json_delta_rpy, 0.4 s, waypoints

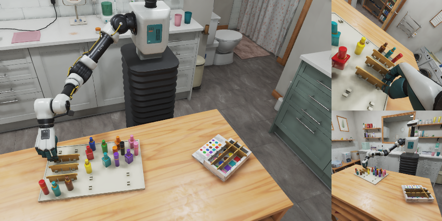R 518 -596 51, 4 -1 -100, 98 -17 4, 0, tips 15 40 125, 24 55 125, 6 55 125, -10 40 65, -21 39 59. Base. Camera 1315 -414 923, -71 29 -64, 34 94 6

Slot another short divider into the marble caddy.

{"arm": {"position": {"x": 0.7, "y": 2.1, "z": 25.0}, "rotation": {"roll": 0.1, "pitch": 0.1, "yaw": -2.0}, "thumb": {"thumb_x": 1.1, "thumb_y": 15.7, "thumb_z": -6.6}, "index": {"index_x": -2.0, "index_y": -9.1, "index_z": -3.1}, "middle": {"middle_x": -1.0, "middle_y": -8.1, "middle_z": -4.1}, "ring": {"ring_x": 0.0, "ring_y": -0.1, "ring_z": -4.6}, "little": {"little_x": 0.9, "little_y": 1.0, "little_z": -3.3}}}
